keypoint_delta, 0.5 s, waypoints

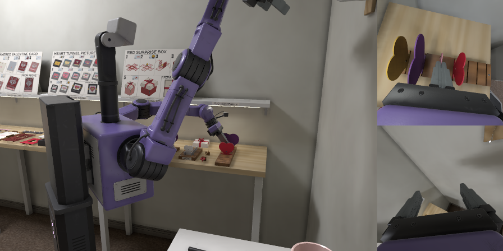R 292 -178 970, 80 44 41, 32 27 -91, 94. L 201 431 1391, 56 81 -17, -29 0 -96, 1. Base. Camera 496, 0 23 97, 100 0 0

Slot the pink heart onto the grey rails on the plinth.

L483495505523481496520481488 B500500500
